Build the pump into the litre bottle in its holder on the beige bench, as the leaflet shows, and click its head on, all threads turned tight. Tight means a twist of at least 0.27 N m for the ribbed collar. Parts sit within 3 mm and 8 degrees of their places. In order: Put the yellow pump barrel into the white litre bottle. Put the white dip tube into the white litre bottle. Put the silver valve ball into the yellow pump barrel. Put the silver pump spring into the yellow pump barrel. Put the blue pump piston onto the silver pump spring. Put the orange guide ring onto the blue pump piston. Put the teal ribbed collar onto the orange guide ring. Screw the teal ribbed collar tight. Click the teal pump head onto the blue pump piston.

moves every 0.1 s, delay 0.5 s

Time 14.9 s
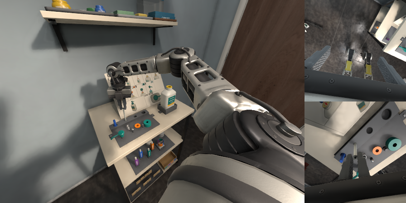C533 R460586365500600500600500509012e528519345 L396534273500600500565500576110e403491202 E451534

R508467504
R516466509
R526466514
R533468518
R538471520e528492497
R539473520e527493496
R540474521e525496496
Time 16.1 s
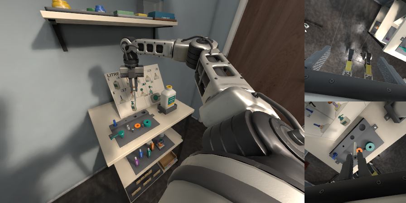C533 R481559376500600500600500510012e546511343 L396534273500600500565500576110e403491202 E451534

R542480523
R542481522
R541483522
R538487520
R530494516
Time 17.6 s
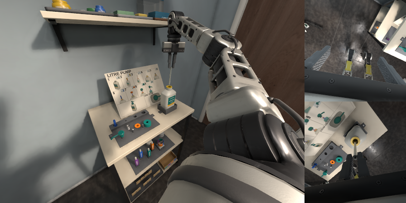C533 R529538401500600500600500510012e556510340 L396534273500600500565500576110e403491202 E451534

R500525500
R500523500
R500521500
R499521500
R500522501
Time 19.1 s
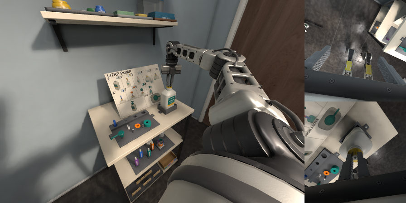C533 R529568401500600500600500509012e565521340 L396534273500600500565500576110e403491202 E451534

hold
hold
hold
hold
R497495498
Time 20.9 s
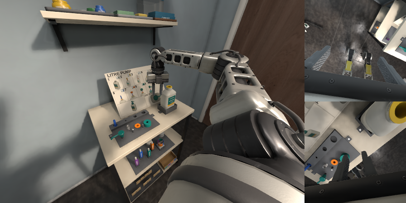C533 R505574377501600501599499512030e566521340 L396534273500600500565500576110e403491202 E451534

R469529468500498501500
R472532471
R478535478499499500500
R485537485
R493532493
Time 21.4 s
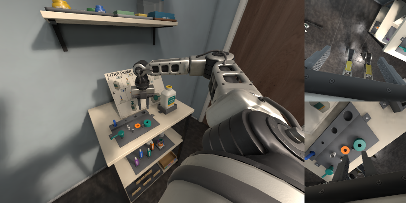C533 R486586359501600500599499514030e554520343 L396534273500600500565500576110e403491202 E451534

R498523498
R500511500
hold
R500500501
hold
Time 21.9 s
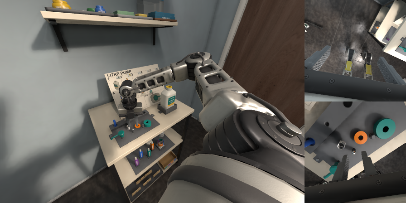C533 R475605346501600500599499517030e541524346 L396534273500600500565500576110e403491202 E451534

R500500500500499500479
hold
hold
hold
hold
hold
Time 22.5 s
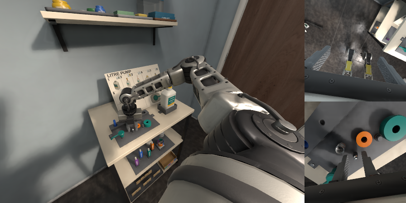C533 R474609346500600500599500517030e541525346 L396534273500600500565500576110e403491202 E451534

R501488501e503492499
R504477503
R512469512500501500500
R521468521500501500500
R527469528500501500500
R530471531500501500500
R532473532
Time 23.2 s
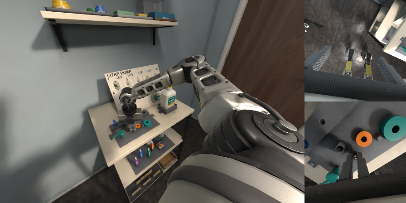C533 R475607346500600500598500517011e541524346 L396534273500600500565500576110e403491202 E451534

R533475533500502499500
R533476534
R533477534500501500500
R534479534501501500500e514499494
R534479534501502500500
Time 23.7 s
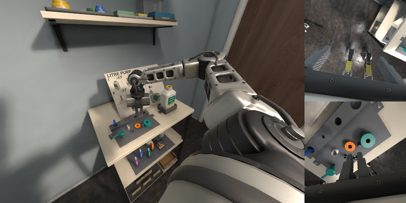C533 R486590358500600500599500516011e555521343 L396534273500600500565500576110e403491202 E451534

R534479534
R534480535500501499500
R534481535500502499500
R533483534
R529487530
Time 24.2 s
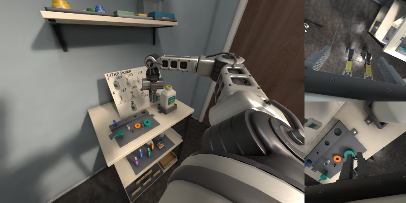C533 R504578376499600500599501513011e566522339 L396534273500600500565500576110e403491202 E451534

R523493524
R514502515501501499500
R506510506
R501509502
hold
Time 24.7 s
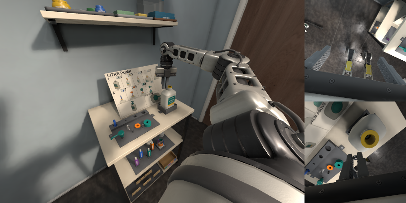C533 R524566396499600500599501510011e566521339 L396534273500600500565500576110e403491202 E451534

hold
hold
R500500500500500500525
hold
hold
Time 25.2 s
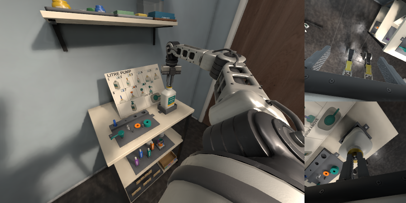C533 R529568402500600500600500510011e565521340 L396534273500600500565500576110e403491202 E451534

hold
hold
hold
hold
hold
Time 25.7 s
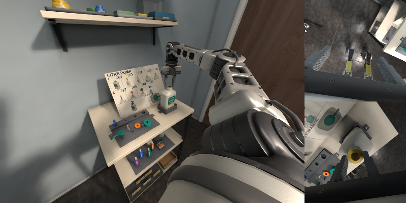C533 R529568402500600500600500510036e565521340 L396534273500600500565500576110e403491202 E451534

R497491498
R493484494
R482490485e502494498
R472503477
R464513472
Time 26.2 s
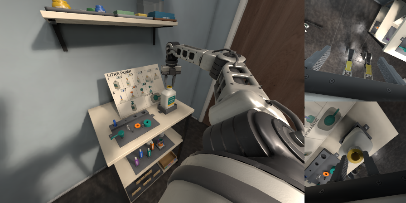C533 R529568402500600500600500510036e565521340 L396534273500600500565500576110e403491202 E451534

R461519469
R460522468
R460524468
R460525469
R461525469e484497505
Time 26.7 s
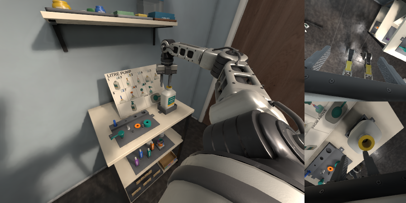C533 R520566394500600501600499510036e566520339 L396534273500600500565500576110e403491202 E451534

R462526469e480496506
R462526470e477496506
R462527470
R462527470
R463526470
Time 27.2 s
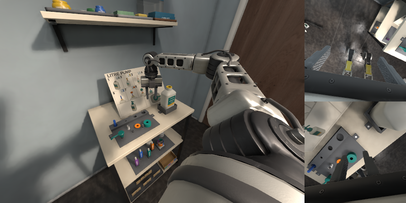C533 R498578377501600500600499510036e562521341 L396534273500600500565500576110e403491202 E451534

R465525472
R472520478500500501500
R480515484
R490507492
R496502498
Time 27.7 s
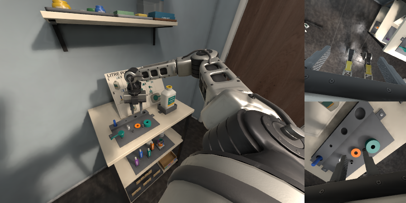C533 R478593361501600500600499510036e547520345 L396534273500600500565500576110e403491202 E451534

hold
R500500500
R501501500
R501509500
R500517501
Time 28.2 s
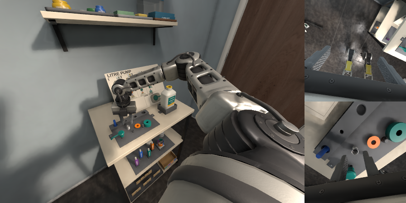C533 R467601352500600500600500509036e534522346 L396534273500600500565500576110e403491202 E451534

R500519501
R500516500e495503500
R500509500
R500502500
hold
hold
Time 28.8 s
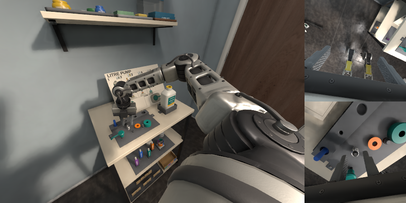C533 R467604352500600500600500509036e534524346 L396534273500600500565500576110e403491202 E451534

R500500500500500500480
hold
hold
hold
hold
R500500500500500500497
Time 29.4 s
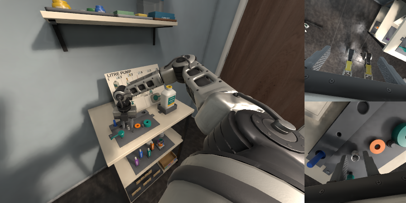C533 R467609352500600500600500510036e532525346 L396534273500600500565500576110e403491202 E451534

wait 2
R501487501
R504472504
R514461511
R524459518
R531461525
R535464528
R537468529
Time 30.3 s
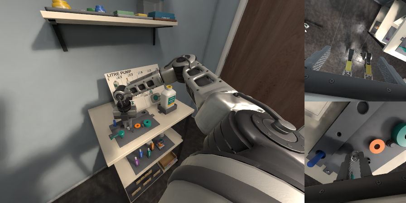C533 R467607352500600500600500510018e533524346 L396534273500600500565500576110e403491202 E451534

R539471530e528497493
R539472531e525498493
R540473532e522500493
R541475533
R541477533
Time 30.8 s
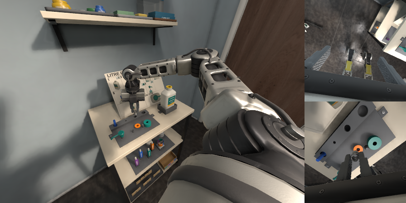C533 R480586362500600500600500510018e549519344 L396534273500600500565500576110e403491202 E451534

R541478533
R542480533
R541482533
R539486531
R530494524
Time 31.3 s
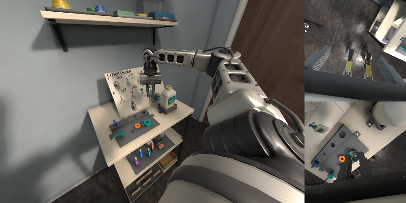C533 R501571379499600500600500510018e562519341 L396534273500600500565500576110e403491202 E451534

R521500517
R510502509
R503501503
hold
hold
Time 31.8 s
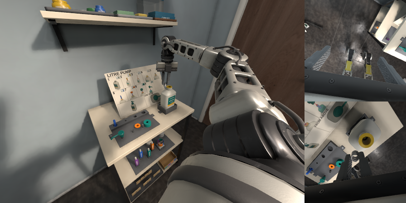C533 R525560398499600500600501509018e565519339 L396534273500600500565500576110e403491202 E451534

R500505500
R500510500
R500512501
R500511500
R500510500e501499500
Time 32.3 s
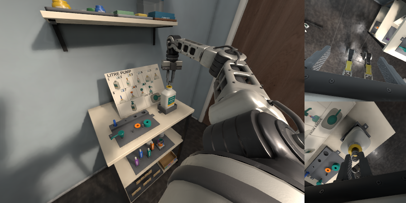C533 R529561401500600500600500510018e564519340 L396534273500600500565500576110e403491202 E451534

R499509500
R499505500
hold
hold
hold
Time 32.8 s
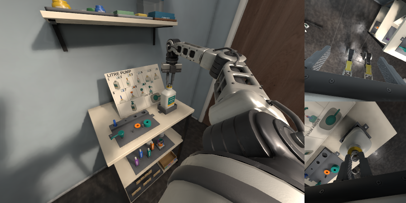C533 R529565401500600500600500510018e565521340 L396534273500600500565500576110e403491202 E451534

R500500500500500500514
hold
hold
hold
hold
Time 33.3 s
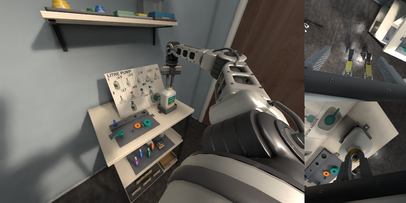C533 R529568401500600500600500510018e565521339 L396534273500600500565500576110e403491202 E451534

hold
R497494498
R491490495
R478494488
R466502481
R458508477
R455511475
R454513474
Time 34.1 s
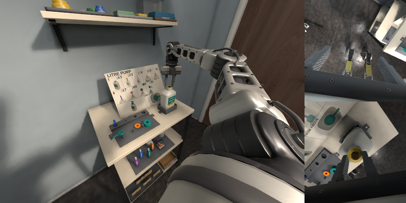C533 R528567401500600500600500510032e565520339 L396534273500600500565500576110e403491202 E451534

R454513474e482494505
R454513474e479493505
R454514475e476494505
R455515475
R455515475
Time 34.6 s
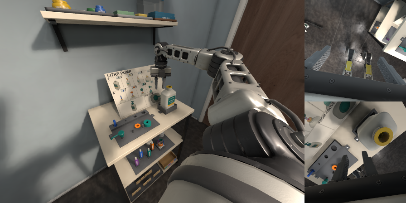C533 R511568391500600500600500510032e562519341 L396534273500600500565500576110e403491202 E451534

R455516475
R455517475
R456518475
R457519476e462501499
R458522477
